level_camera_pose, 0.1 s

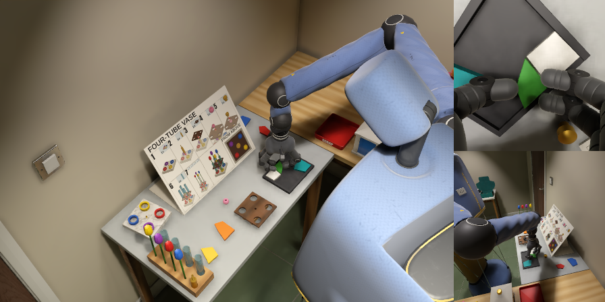R 128 1438 1180, 0 100 0, -100 0 3, 23, tips 0 -24 159, 15 21 160, -15 22 160. Base. Camera 1460, -4 75 66, 100 5 0
R532860545500600500400500503023t500500500i500500500m500500500 B500500500

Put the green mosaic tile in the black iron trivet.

R532860545500600500400500503008t500505497i500496499m500496499
